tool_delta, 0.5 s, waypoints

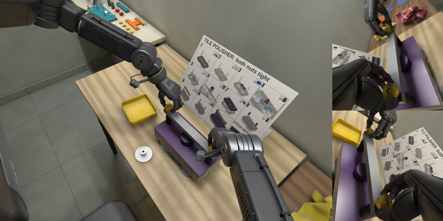R 147 554 287, 0 100 -2, 4 2 100, 21, tips 13 23 104, 21 56 105, 4 57 105, -8 34 52, -18 33 47. L 12 555 454, -3 100 2, -89 -3 45, 21, tips 13 -24 104, 21 -58 105, 4 -57 104, -8 -34 52, -17 -33 47. Base. Camera 724, 0 79 62, 100 0 0

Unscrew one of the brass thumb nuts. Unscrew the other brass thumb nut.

R498501499499499377487t499502499i498496499m501497499r500501496l500501498 L500499498502502373487t502489497i498511497m501507498r500499497l500499497 B500500500
